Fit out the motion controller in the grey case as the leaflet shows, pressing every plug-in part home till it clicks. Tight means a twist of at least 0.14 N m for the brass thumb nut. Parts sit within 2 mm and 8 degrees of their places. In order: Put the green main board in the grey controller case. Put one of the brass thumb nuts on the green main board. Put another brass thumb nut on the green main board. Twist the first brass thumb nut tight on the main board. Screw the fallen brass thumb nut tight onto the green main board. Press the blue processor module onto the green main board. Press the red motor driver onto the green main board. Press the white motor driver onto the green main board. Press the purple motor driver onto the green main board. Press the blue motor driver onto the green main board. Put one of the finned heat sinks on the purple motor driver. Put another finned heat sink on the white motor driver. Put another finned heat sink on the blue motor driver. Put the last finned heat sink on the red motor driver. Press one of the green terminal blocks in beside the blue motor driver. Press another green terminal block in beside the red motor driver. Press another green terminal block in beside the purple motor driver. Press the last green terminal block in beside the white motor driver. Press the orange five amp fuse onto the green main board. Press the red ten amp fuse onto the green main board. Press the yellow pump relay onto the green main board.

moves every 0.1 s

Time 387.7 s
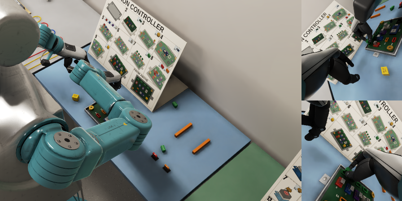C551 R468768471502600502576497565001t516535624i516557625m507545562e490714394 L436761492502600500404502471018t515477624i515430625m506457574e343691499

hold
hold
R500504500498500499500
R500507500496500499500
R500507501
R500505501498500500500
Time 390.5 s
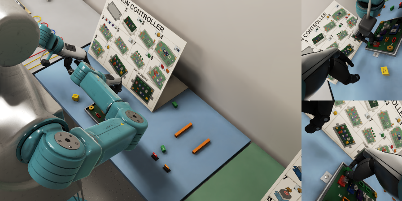C551 R468773471503600497576500565000t515536624i517556625m507545562e487715394 L436761492502600500404502471018t515477624i515430625m506457574e343691499

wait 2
Rt501511497i501489496
R499498501t500499500i500499500
R499492500i500501500e504494502
R501486499t500498500i500501500
R506481494t500498500i500501499
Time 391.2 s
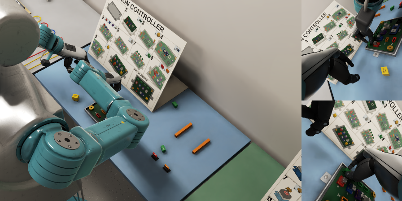C551 R468771471503600497576500565003t515534624i517559626m507545562e488714395 L436761492502600500404502471018t515477624i515430625m506457574e343691499

R513481487501501501500t500496500i499504500m500500502
R525487474502502501500t500491500i499510500m500499506
R535495463503503502500i499510500m500499507e537502463
R542500455503504502500t500494500m500500503e541501452
R547500452503504502500i499503500m499500506e540499445
